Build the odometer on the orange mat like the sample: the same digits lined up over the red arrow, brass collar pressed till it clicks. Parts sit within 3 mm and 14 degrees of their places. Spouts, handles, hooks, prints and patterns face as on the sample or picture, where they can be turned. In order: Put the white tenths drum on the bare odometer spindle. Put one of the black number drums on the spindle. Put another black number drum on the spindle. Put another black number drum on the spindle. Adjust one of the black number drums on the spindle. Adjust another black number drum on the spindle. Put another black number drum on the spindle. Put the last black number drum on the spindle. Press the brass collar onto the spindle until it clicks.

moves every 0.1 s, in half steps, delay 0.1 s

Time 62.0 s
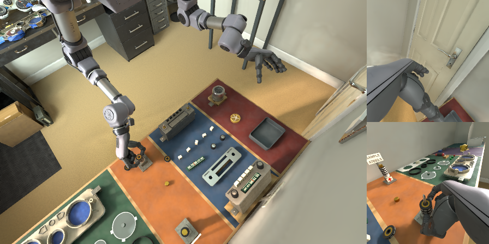C560 R440683312560576476455508411013t515526608i522564610m505543569r488541561l473538556e378622409 L578646386538558428411501454096t515512623i526395624m505394625r484394622l460398603e495631480

Rt500499500i500501500
Rt500498500i500501500
R499496502t500496500i500503500
R499490502t500493500i501508500m500500501r500500501l500500501
R500488500t500495500m500500503r500499503l500499502
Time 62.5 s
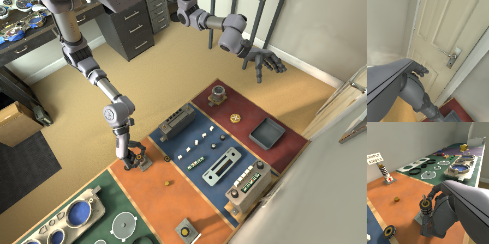C560 R440683312560576476455508411017t515523608i523566610m505543570r488541561l473538556e378622409 L578646386538558428411501454096t515512623i526395624m505394625r484394622l460398603e495631480

R500490500t500498500m500500503r500499504l500499503
R500492500m500500503
Rr500500502l500500502
hold
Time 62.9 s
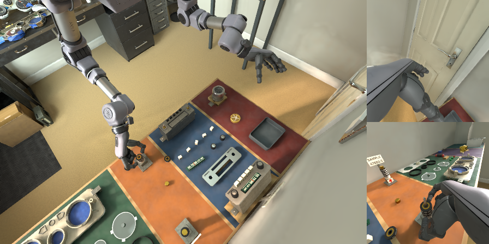C560 R440681312560576476455508411025t515519608i523574610m505543573r489540565l473537558e377622409 L578646386538558428411501454096t515512623i526395624m505394625r484394622l460398603e495631480

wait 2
Rt500504500i499496499
R500502500t500506500i499494499
Rt500505500
Ri499495500
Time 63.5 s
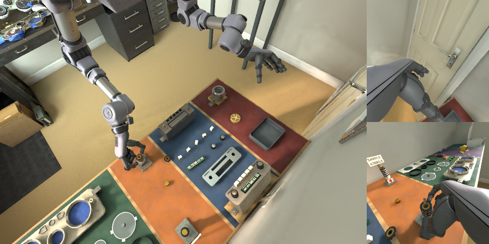C560 R440681312560576476455508411020t515522608i523570609m505543574r489540566l473538559e377622409 L578646386538558428411501454096t515512623i526395624m505394625r484394622l460398603e495631480

Ri499495500
Rt500501500
Rt500502500i499495500
Rt500503500i500501500
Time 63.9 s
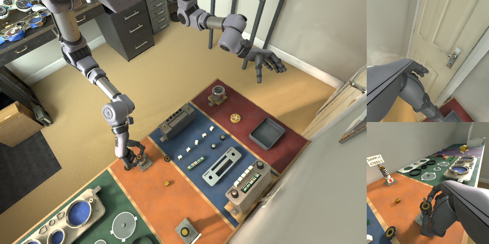C560 R440681312560576476455508411014t515525608i523565610m505543574r489540566l473538559e377622409 L578646386538558428411501454096t515512623i526395624m505394625r484394622l460398603e495631480

R502498501t500500499i500499500
R502496501t501501499i500498498m500500499r500500498l500500499
R500496500502498501500i500496498m500500497r500500497l500500498
R500496500502496501500l500500497
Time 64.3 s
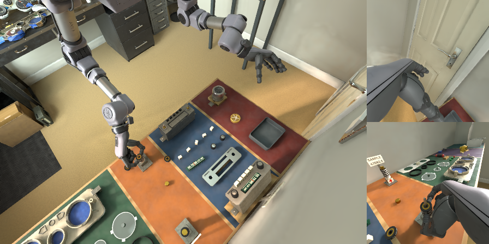C560 R440681312560576476455508411014t515526608i523565610m505543574r489540565l473538559e377622410 L578646386538558428411501454096t515512623i526395624m505394625r484394622l460398603e495631480

R500496500500490500500t500501500i500497499m500500497r500500497
R500498500498484499500l500501498
R500500497500478500500m500501498
R500500497500474500500r500501499
